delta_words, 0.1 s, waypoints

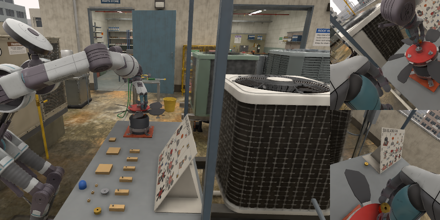R -144 423 1375, 1 100 2, 29 1 -96, 20, tips 21 36 153, 34 77 154, 9 77 154. L -291 308 1687, 0 100 0, -93 0 36, 27, tips 21 -35 153, 34 -81 155, 9 -82 155. Base. Camera 637, 1 31 95, 100 -2 0

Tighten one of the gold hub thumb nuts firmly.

R left 1 near 2 tipnear 1 ccw 13 open 1t501500500i500500500m500500500 L left 1 up 1 tipaway 0 close 1t500500500i500499500m500501500 B500499501
